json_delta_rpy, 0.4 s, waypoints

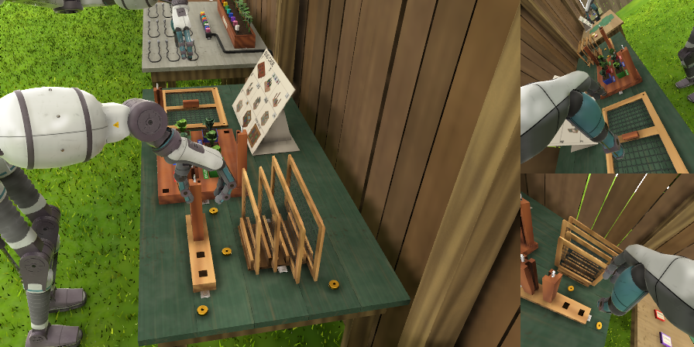R 631 -536 281, 0 1 -100, 100 -1 0, 48, tips 21 24 153, 34 92 155, 9 93 155. L 641 455 276, 0 0 -100, -17 99 0, 119, tips 22 14 152, 30 -130 154, 6 -130 154. Base. Camera 569 -1377 939, 18 79 -58, 98 -20 3

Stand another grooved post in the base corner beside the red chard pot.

{"right": {"position": {"x": -12.4, "y": 120.9, "z": -9.2}, "rotation": {"roll": 0.0, "pitch": 0.3, "yaw": 0.3}, "thumb": {"thumb_x": 0.1, "thumb_y": -0.3, "thumb_z": 0.0}, "index": {"index_x": 0.0, "index_y": -0.1, "index_z": -0.7}, "middle": {"middle_x": 0.0, "middle_y": -0.2, "middle_z": -0.7}}, "left": {"position": {"x": 0.2, "y": -0.2, "z": 0.0}}, "base": {"forward": 0.1, "left": -0.1, "turn_left": 0.0}}
